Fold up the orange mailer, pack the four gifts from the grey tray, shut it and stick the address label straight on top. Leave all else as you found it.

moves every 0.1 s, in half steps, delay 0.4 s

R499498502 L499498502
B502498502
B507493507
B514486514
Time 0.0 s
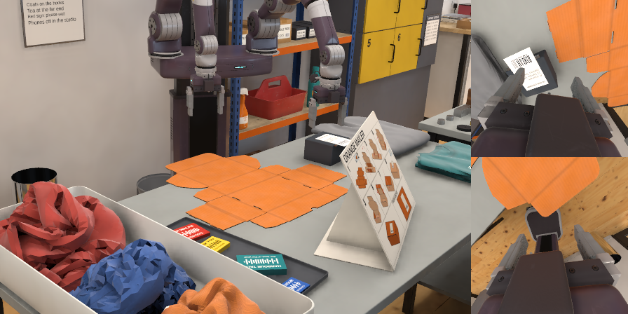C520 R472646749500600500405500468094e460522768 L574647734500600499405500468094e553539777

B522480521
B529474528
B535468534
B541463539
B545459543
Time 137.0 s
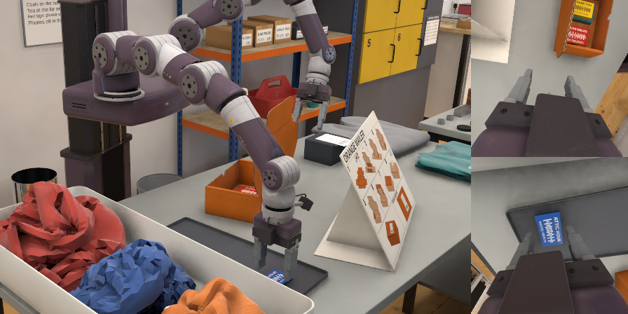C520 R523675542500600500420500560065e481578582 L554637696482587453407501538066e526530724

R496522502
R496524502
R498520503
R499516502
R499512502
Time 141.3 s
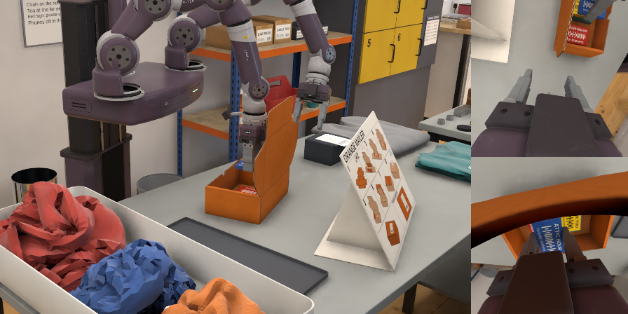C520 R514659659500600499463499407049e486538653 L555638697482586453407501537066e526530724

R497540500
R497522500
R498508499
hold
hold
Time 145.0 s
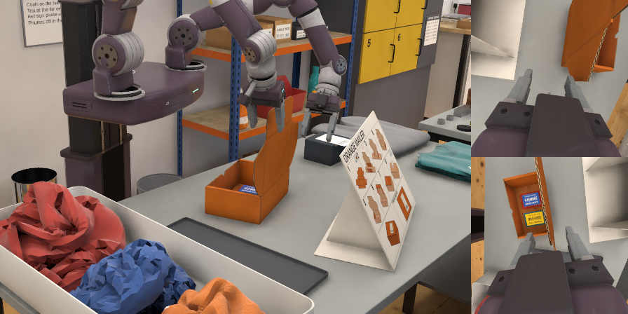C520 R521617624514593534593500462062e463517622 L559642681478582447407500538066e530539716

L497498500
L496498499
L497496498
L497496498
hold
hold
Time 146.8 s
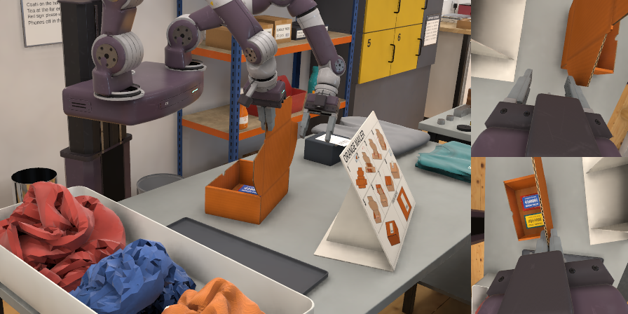C520 R521617625514593535593500462006e463518622 L558641680479582447407500538066e530537716

R500500500 L432492448485500506500
L453492436484500508500
L478492427483500509500
L495494444487500507500
L499498474
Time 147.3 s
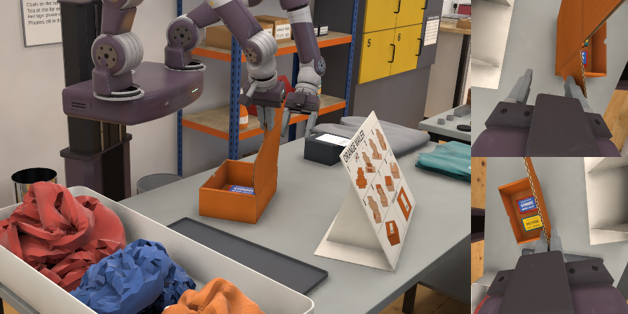C520 R520617624513593535593500464008e463518621 L540640676477578442407501537066e526532713

L499498494497498500500
hold
L497498500500498500460
L501498498500498500460
L505498496500500500460
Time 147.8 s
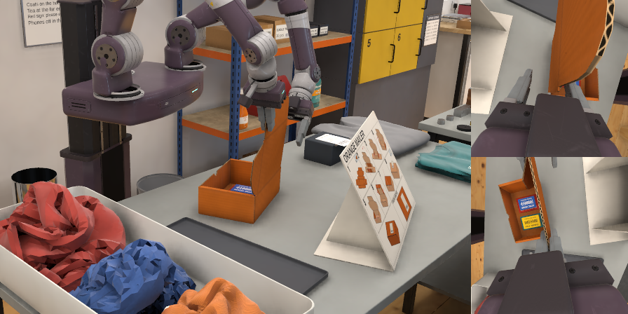C520 R521617624514592535593500463007e463518621 L536639664473571435408500538066e526534708

L505498496500500500473
hold
L500498500
hold
hold
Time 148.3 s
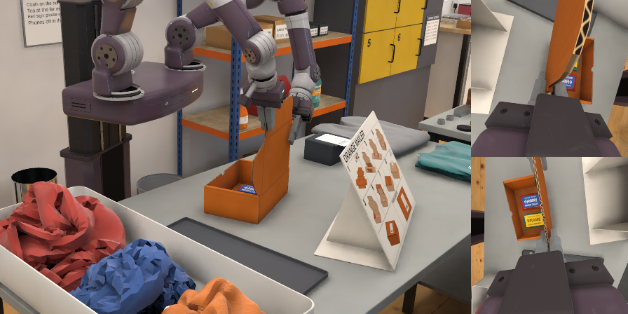C520 R521617625514593535593500462006e463518621 L537639664473571435408499538010e526534708

R497498500500500500540
R497498500500500500540
R497498500500500500540
R497498500500500500520
hold
hold
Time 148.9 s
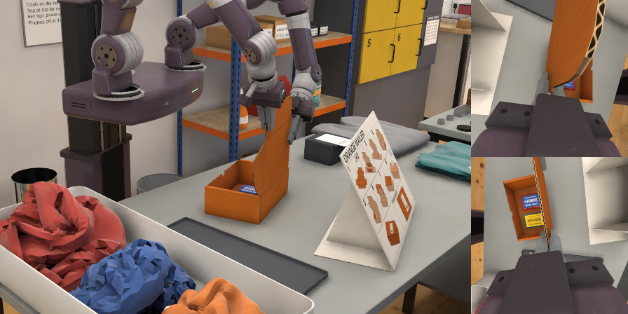C520 R521617625514593535593500462032e463518622 L537639664473571435408499538009e526534708

R496498495
R492492481
R486486462
R479482439
R486486426503500500500
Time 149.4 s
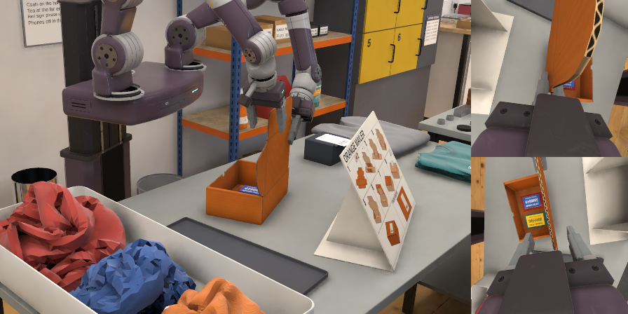C520 R521617624514593535593500462066e463518621 L537639664473571435407499538009e526534708

R515506428511500496500e527524448
R540532438518500493500e553544435 Le502498501
R542556449518500493500e558558434 Le499500502
R530572460516500492500e547568443
R511580473513500493500e533570450
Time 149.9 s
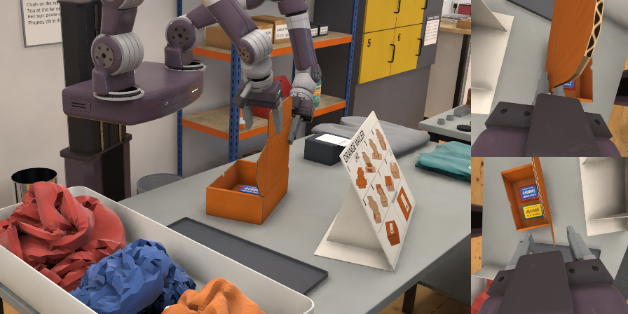C520 R519615609516591538593500462066e463519613 L537639664473571435407500538009e527534708

R495584484509502495500e525566461
R490578490506502495500
R484560498505502496500
R464532518
R448506541502500497500
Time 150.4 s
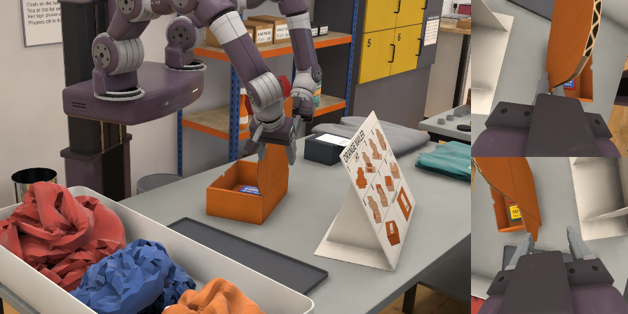C520 R526632599519584551593501463066e473532600 L537639664473571435407499538009e526534708

R450494562505500496500
R463492575510500497500
R482492582514500495500
R501492581518500493500
R522492570519500495500
